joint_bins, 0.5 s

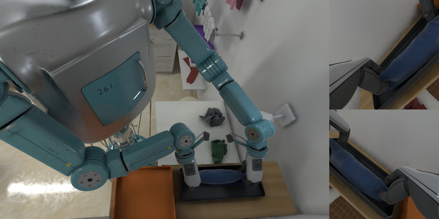R joints 36 -2 -66 80 -6 -96 105, 452 16 390, 12 15 -98, 77 -64 0, 0, tips 16 39 123, 22 54 125, 4 53 124. L joints 48 19 -46 56 53 -50 -28, 596 162 392, 9 9 -99, -71 70 0, 1, tips 17 -41 123, 20 -57 124, 4 -57 124. Torso joints 604. Base. Camera 403 -169 1079, -29 42 -86, 75 66 8

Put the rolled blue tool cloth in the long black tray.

127 128 128 125 127 132 129 1 128 128 128 128 128 128 128 128 128 128 124 128 118 130 133 122 0 128 128 128 128 128 128 128 128 128 128 128 128 128
